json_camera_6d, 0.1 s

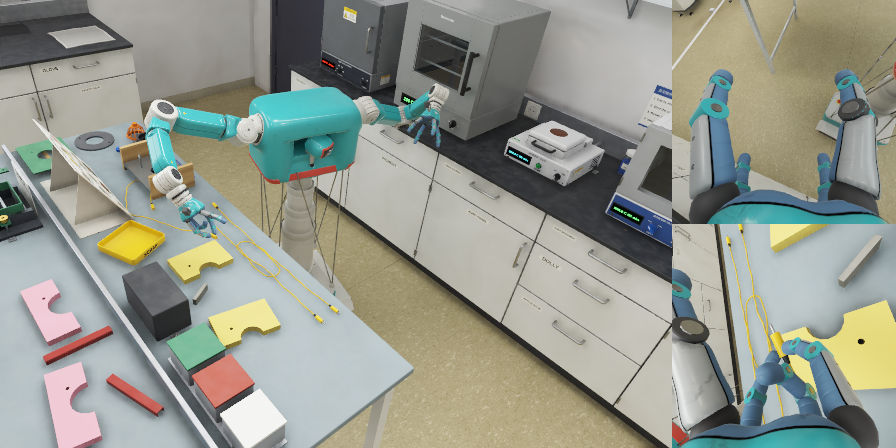R -410 32 1678, 55 80 24, -70 29 65, 67, tips 0 -98 106, 6 0 122, 0 -17 79, -15 0 126. L 371 -365 2184, -33 92 -21, -88 -38 -29, 126, tips 0 73 123, 73 0 123, 0 -73 123, -73 0 123. Base. Camera 1214, 8 -78 -61
{"right": {"position": [-0.410, 0.032, 1.678], "rotation": [-0.449, 0.533, -0.717, -0.701, 0.288, 0.652], "gripper": 0.067, "thumb": [0.000, -0.098, 0.106], "index": [0.006, 0.000, 0.122], "middle": [0.000, -0.017, 0.079], "ring": [-0.015, 0.000, 0.126]}, "left": {"position": [0.371, -0.365, 2.184], "rotation": [0.343, -0.084, -0.936, -0.878, -0.383, -0.288], "gripper": 0.126, "thumb": [0.000, 0.073, 0.123], "index": [0.073, 0.000, 0.123], "middle": [0.000, -0.073, 0.123], "ring": [-0.073, 0.000, 0.123]}, "base": [0.000, 0.000, 0.000]}

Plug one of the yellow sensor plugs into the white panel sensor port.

{"right": {"position": [-0.411, 0.031, 1.678], "rotation": [-0.447, 0.533, -0.718, -0.702, 0.289, 0.651], "gripper": 0.067, "thumb": [0.000, -0.098, 0.106], "index": [0.001, 0.000, 0.120], "middle": [0.000, -0.017, 0.079], "ring": [-0.010, 0.000, 0.125]}, "left": {"position": [0.371, -0.365, 2.184], "rotation": [0.343, -0.084, -0.936, -0.878, -0.384, -0.287], "gripper": 0.126, "thumb": [0.000, 0.073, 0.123], "index": [0.073, 0.000, 0.123], "middle": [0.000, -0.073, 0.123], "ring": [-0.073, 0.000, 0.123]}, "base": [0.011, -0.002, 0.051]}
